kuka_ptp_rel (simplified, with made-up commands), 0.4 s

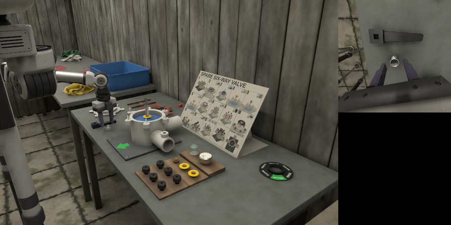R joints -96 87 103 122 99 80 56, 568 224 802, 0 -1 -100, 99 11 0, 46. Torso joints 636. Base. Camera 50 -892 1310, 60 72 -37, 76 -65 -3

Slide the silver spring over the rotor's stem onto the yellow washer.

PTP_REL {A1 0.38, A2 -0.73, A3 1.70, A4 -0.66, A5 1.56, A6 -0.92, A7 -0.10}
